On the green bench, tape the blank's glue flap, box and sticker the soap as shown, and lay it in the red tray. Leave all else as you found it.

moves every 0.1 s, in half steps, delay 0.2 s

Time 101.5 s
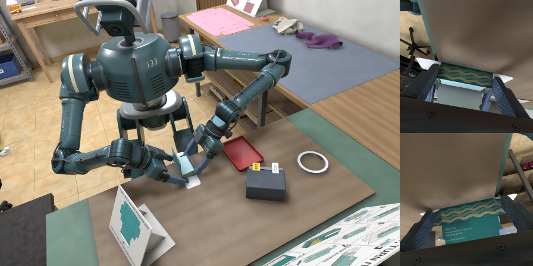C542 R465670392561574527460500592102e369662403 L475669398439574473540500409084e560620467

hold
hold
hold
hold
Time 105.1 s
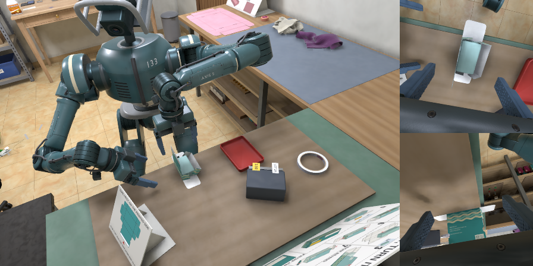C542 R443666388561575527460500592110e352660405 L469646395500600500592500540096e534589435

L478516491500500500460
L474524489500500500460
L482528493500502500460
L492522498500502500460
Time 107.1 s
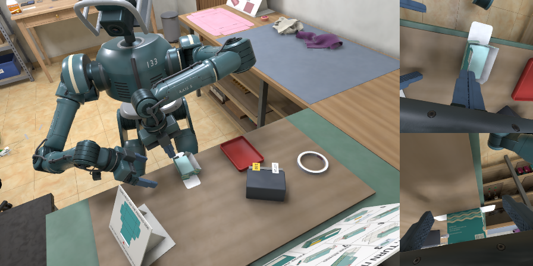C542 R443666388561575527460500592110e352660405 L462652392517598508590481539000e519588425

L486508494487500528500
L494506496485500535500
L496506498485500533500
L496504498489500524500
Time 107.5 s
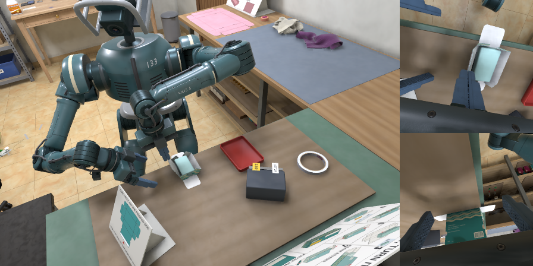C542 R443666388561575526460500592110e352660405 L458653391506600503592493540000e519590424

hold
hold
hold
L502502500498500504500
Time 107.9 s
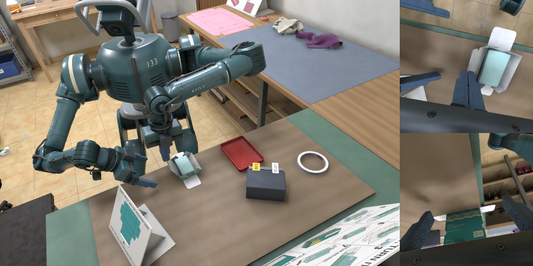C542 R443666388561575527460500592110e352660405 L458654390492600497591508540000e528593428

L502504502494500514500
L502506502489500526500
L504506502485500533500
L504504500485500535500
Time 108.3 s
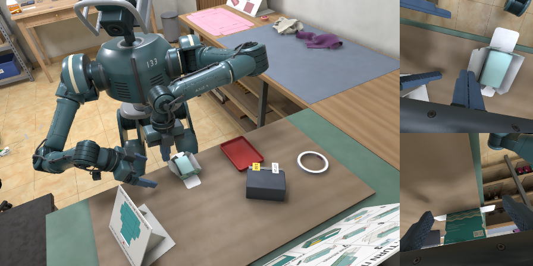C542 R443666388561575527460500592110e352660405 L458654391486599494591516539000e530594430

L502500500485502533500
L502502500485502533500
L502502502485500533500
L504506502485500533500
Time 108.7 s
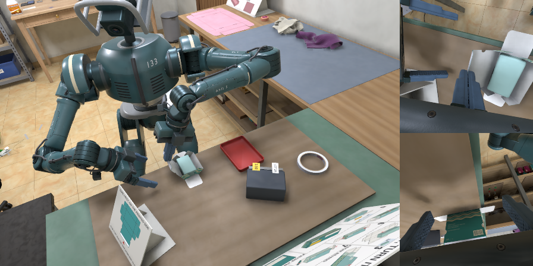C542 R443666388561575527460500592110e352660405 L458654391461591483583542536000e542602438

L502506502485500533500
L502502500485500533500
L502500500485500533500
L502500500485500533500
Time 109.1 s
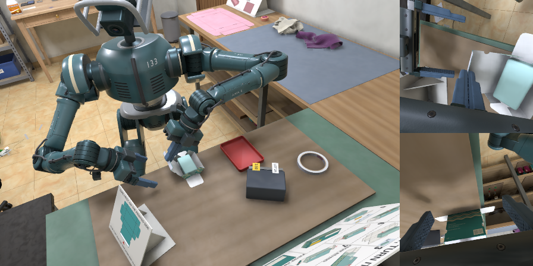C542 R443666388561575527460500592110e352660405 L459655391440576474569565530000e552612448

L502504500485502533500
L500506502485502533500
L500508502485500533500
L502506502485500533500
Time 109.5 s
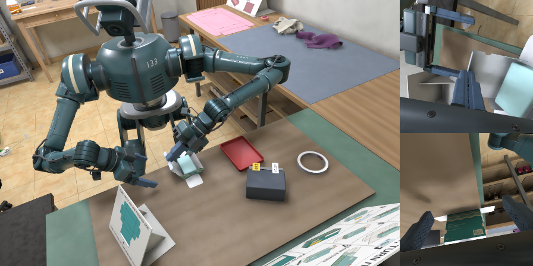C542 R443666388561575527460500592110e352660405 L459655391423555467550584521000e557621458

L502500500485500533500
L502500500487500530500
L500500500491500520500
L500500500
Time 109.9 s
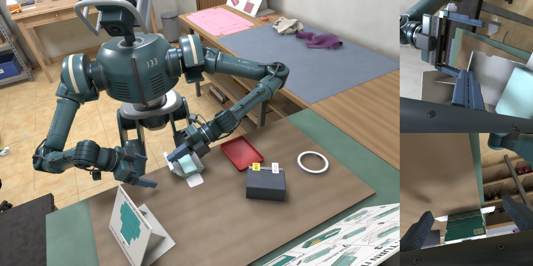C542 R443666388561575527460500592110e352660405 L459656391413530462528595512000e559631466

hold
hold
hold
hold
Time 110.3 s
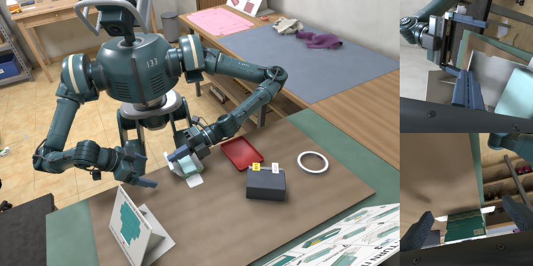C542 R443666388561575527460500592110e352660405 L459655391411524461522597510000e558636469

hold
hold
L500500500500500498500
hold
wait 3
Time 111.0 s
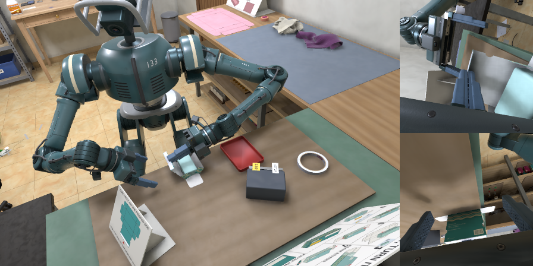C542 R443666388561575527460500592110e352660405 L459655391411525461523597510000e558636468

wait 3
L514494506504502490528
L528488513511502476500
L524486511517500463500
L512490506522500451500
L508492502526500441500
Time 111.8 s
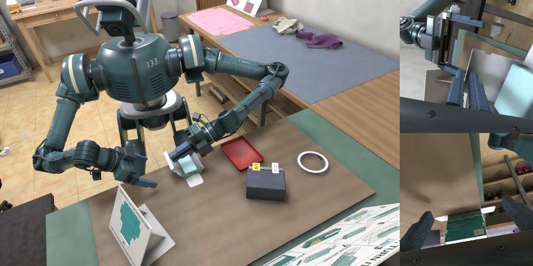C542 R443666388561575527460500592110e352660405 L462654392413533463530594513013e559631469

L512492502528498435500
L512492502530498433500e459424413
L508494502530498431500
L506494504530498431500
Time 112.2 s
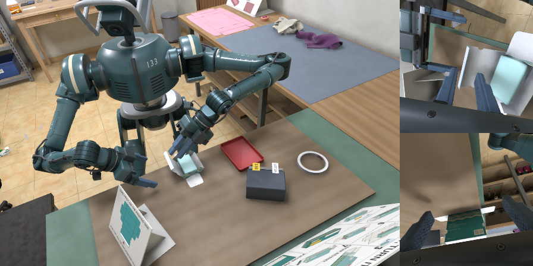C542 R443666388561575527460500592110e352660405 L465653394435571472565571527028e557617458

L506492504530500431500
L506492504526500441500
L504494504522500457500
L504498504513500474500
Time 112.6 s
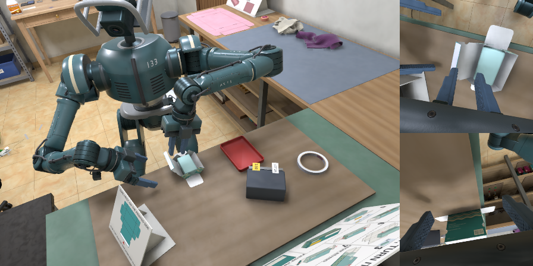C542 R443666388561575527460500592110e352661405 L466651394478597490589524539028e543601439

hold
L500500500
L500500500500500500500
L500500500500500500540
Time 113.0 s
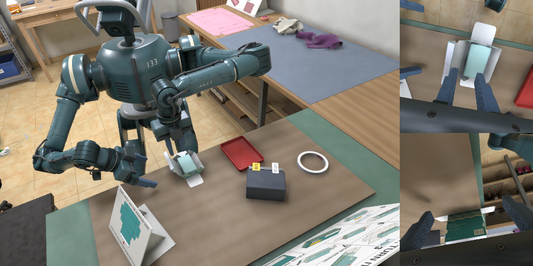C542 R443666388561575527460500592110e352661405 L467650395500600500592500540028e533596431

hold
hold
hold
hold
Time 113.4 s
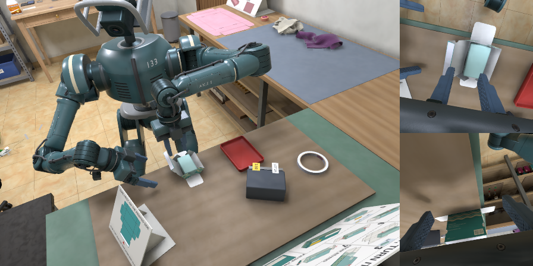C542 R443666388561575527460500592110e352661405 L467650395500600500592500540042e533596431

hold
hold
hold
hold
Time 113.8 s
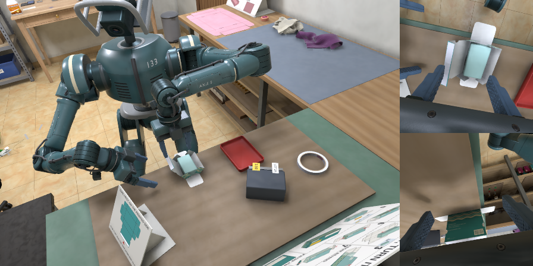C542 R443666388561575527460500592110e352661405 L467650395500600500592500540068e533596431

L492512496
L480528489500502500500
L480548491e485514481
L490562496e494520488
L510546504
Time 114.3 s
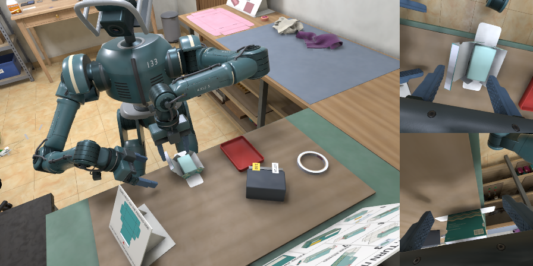C542 R443666388561575527460500592110e352661405 L465654393500600500592500539068e531597430

L524516511
L534494513
L535490515
L530504513
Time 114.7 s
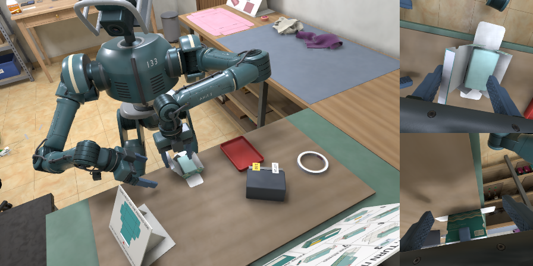C542 R443666388561575527460500592110e352660405 L467661395500600500592500539068e533600429

L518524509
L508538504
L502538500
L498532498
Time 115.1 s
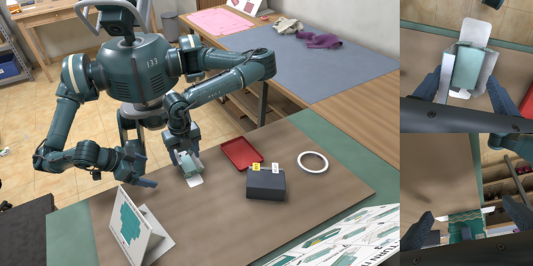C542 R443666388561575527460500592110e352660405 L473664397500600500592500539068e538601434

L494524498
hold
L498504500
hold
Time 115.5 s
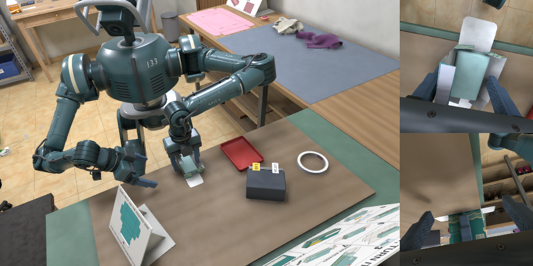C542 R443666388561575527460500592110e352660405 L472670397500600500592500539068e538605432

hold
hold
L500500500500500500468
hold
hold
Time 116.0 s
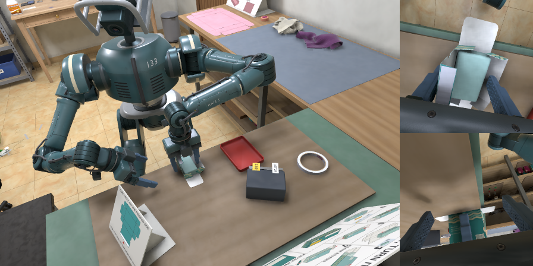C542 R443666388561575527460500592110e352660405 L472670397500600500592500539068e537605432

hold
hold
hold
hold
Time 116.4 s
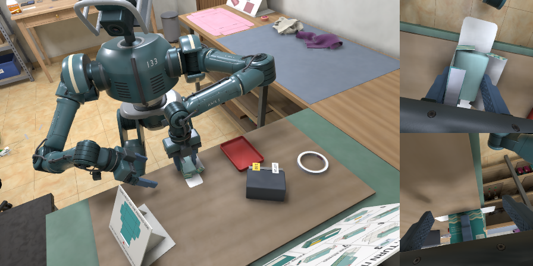C542 R443666388561575527460500592110e352660405 L472670397500600500592500539046e537605432

hold
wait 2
L500486498498500506500
L498474498493500516500
L494474498485500531500e546508548
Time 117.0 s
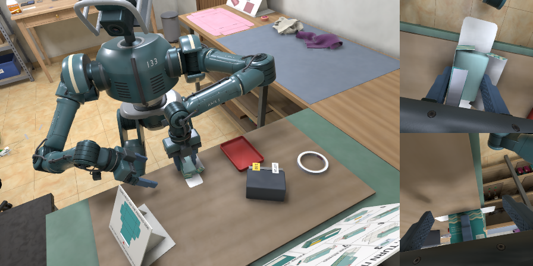C542 R443666388561575527460500592110e352660405 L472670397500600500592500539045e537605432

L490482498478500547500e562526568
L492484496476500557500e571542587
L492482496476500561500e565550592
L492480498474502561500e553552592
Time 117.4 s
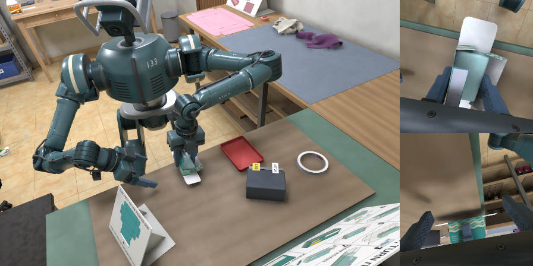C542 R443666388561574527460500592110e352661405 L471666396479597490590523538045e546607441

L492480498474502561500e541546587
L494478498474500559500
R504496500502500496500 L494476500476500557500
R528482499507500484500 L498478500478500547500
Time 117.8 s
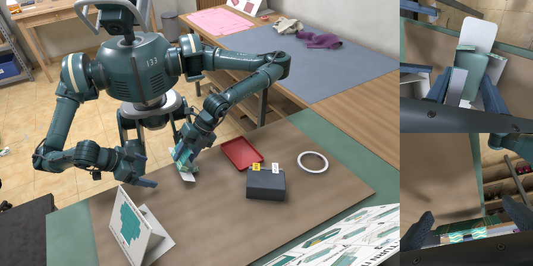C542 R443666388561575526460500592110e351660405 L469661395439575475569566529045e558617460

R552472498513500472500 L500486498485500535500
R568474504513502470500 L500492498491500520500
R570484510509502478500 L500496498
R563498518504500488500
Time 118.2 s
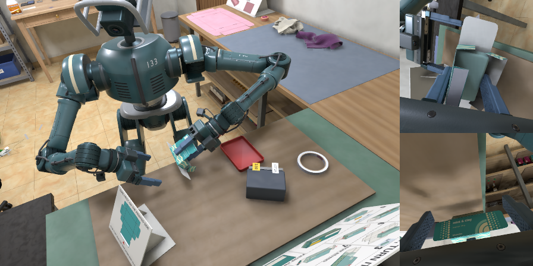C542 R448663387569566530460500592110e355662405 L468657395418545466542589518045e561625472

R553506520
R539504517
R530496513
R524492511
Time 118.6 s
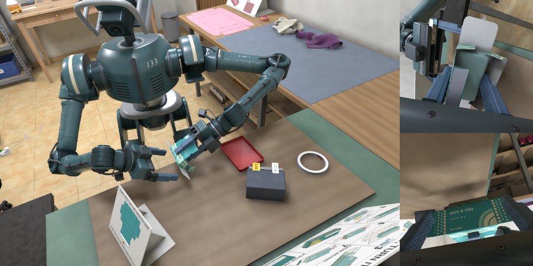C542 R462661391575557533460500592110e364666406 L468657395416542465539591516045e561626473

R520492509
hold
R504498502
hold
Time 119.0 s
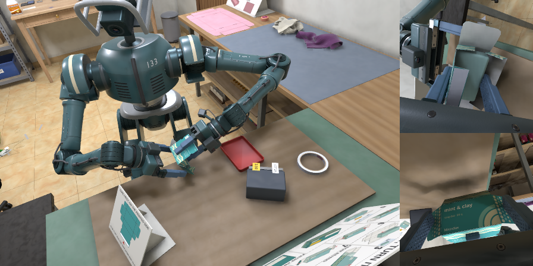C542 R467660393575558532461500592110e368665405 L468657395416542465539591516045e561626473

hold
hold
hold
R500500500500500500490
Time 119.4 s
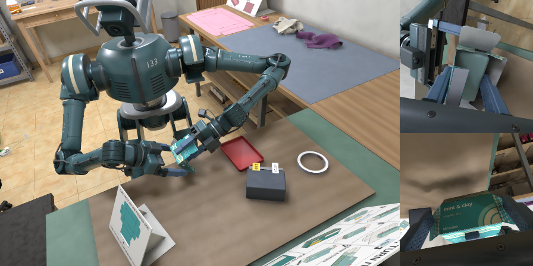C542 R468660393575558532461500592110e368665405 L468657395416542465539591516045e561626473

R500500500500500500490
R500500500500500500490
R500500500500500500490
R500500500500500500490
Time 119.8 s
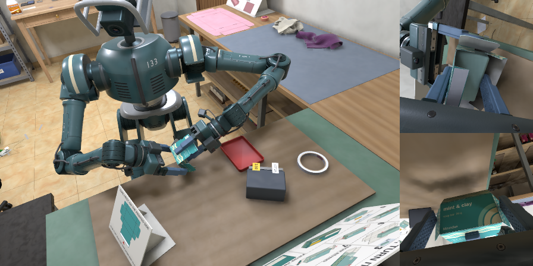C542 R468660393575558532461500592100e368665405 L468657395416542465539591516045e561626473

R500500500500500500490
R500500500500502500490
R500500498500502500490
hold
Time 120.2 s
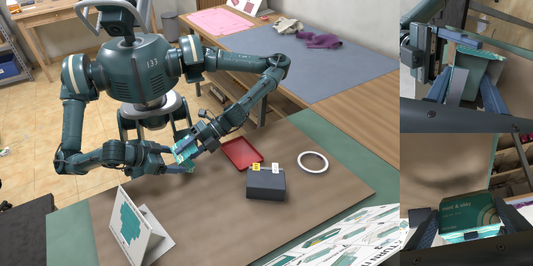C542 R468660393575558532460500592086e368665405 L468657395417542465539591517045e561626473

hold
hold
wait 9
R500500498500500500525
hold
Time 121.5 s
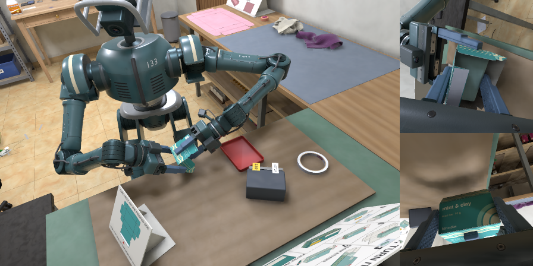C542 R468660393575558532461500592085e368665405 L468657395417542465539591517045e561626473

R500500500
hold
hold
hold
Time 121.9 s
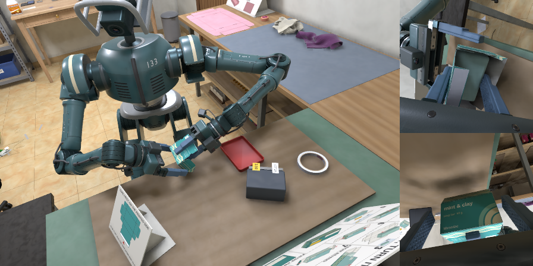C542 R468660393575558532461500592110e368665405 L468657395416542465539591516045e561626473

R496500498 L500500500
R486500496
R478500491
R472498487
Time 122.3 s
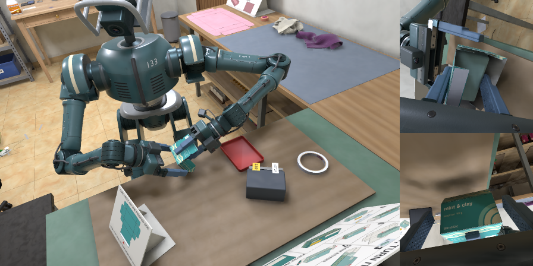C542 R467660393575558532461500592110e368665405 L468657395416542465539591516045e561626473

R470498487 L500504500504500492500
R470498487 L502510498511500476500
R470498487 L502516498517500461500
R468498487 L506520496522500447500
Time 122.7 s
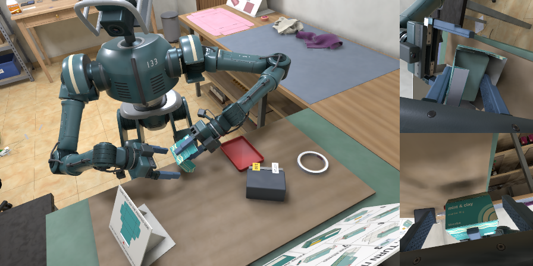C542 R461660390575558532461500592110e364665405 L468658395418547466543588518045e561626472

R468498487500500504500 L508522496524500441500
R470498487498500510500 L510520494526498439500e463444413
R476496489493500516500 L512518496526498439500e455442410
R480494495489500524500 L514516496526498437500
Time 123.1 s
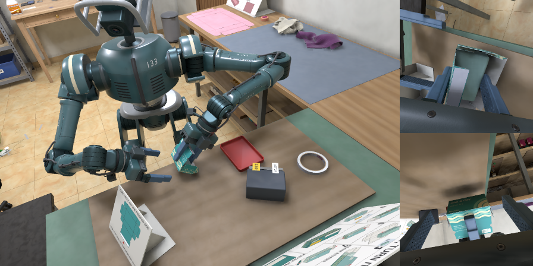C542 R455659388574559532461500592110e359664406 L469662394443579476573562530045e558618460

R484492495485500529500 L512514498526500441500
R484494495487500532500 L510512500524500447500
R484492495487500530500 L508510500517500459500
R486492498489500526500 L504514500511500474500
